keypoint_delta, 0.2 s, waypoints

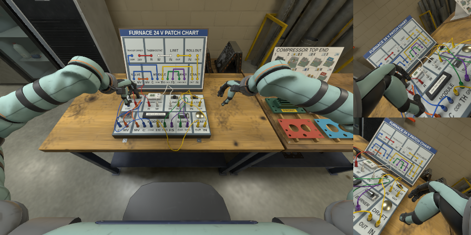R 193 354 360, -26 97 1, 0 -1 100, 39, tips 12 14 105, 20 65 106, 5 66 105. L -181 350 359, 15 99 -1, -17 2 -99, 25, tips 13 -14 90, 13 -65 91, 5 -36 62. Base. Head 0 49. Camera 586, 0 80 59, 100 0 0

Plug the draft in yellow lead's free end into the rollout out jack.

R500500501500500495500500504t500500500i500500500 L489504500519496504509497497t500500500i500500500m500500499 B500500500 E500499
